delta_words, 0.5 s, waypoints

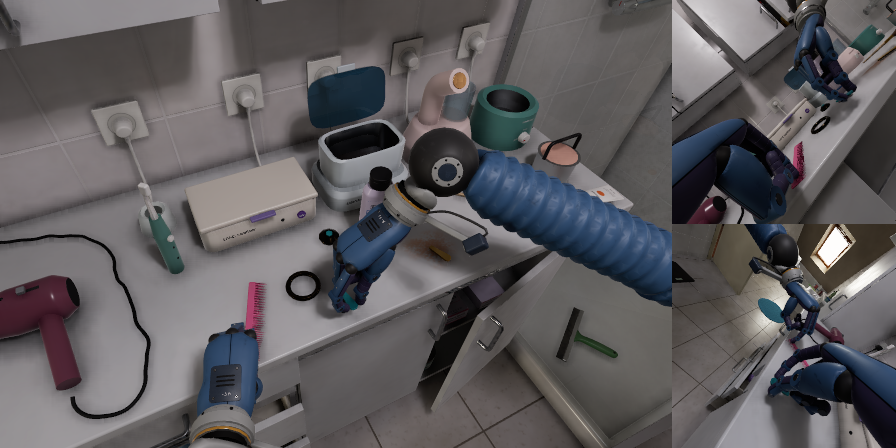R 50 564 364, -4 100 -2, -90 -4 -44, 0, tips 21 50 143, 24 77 142, 7 34 81, -9 31 71. L -111 582 276, -6 81 58, 9 58 -81, 0, tips 22 -47 90, 15 -41 142, 7 -35 80, -9 -31 70. Camera 599, 1 74 67, 100 -1 0

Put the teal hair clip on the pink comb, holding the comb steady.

R left 5 up 14t500500500i500498500m500500500r500500500 L down 3 tipaway 0t500500500i500504498r500500501
